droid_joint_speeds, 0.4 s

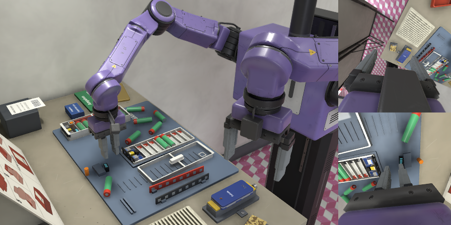R joints 119 23 42 74 105 81 -79, 601 -194 861, -1 0 -100, 100 -5 -1, 24. L joints 145 38 47 85 -13 -112 84, 522 256 1068, 0 0 -100, 27 -96 0, 94. Torso joints 646. Base. Camera 990 600 1505, -52 -68 -51, -80 61 0

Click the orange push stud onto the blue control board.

[-0.42, -0.41, 0.02, -1.10, 0.03, 0.41, -0.60, 0.74, 0.01, 0.00, 0.00, 0.01, 0.00, 0.00, 0.01, 0.00, 0.000, 0.000, 0.000, 0.000]
